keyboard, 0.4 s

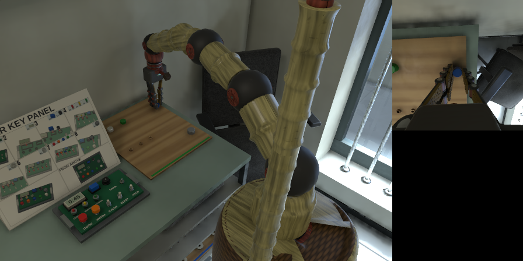R -154 907 1310, 0 100 -1, 70 0 72, 22. Base. Camera 946, 1 63 78, 100 -2 0

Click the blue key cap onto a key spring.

> a4 r33 s27 x10
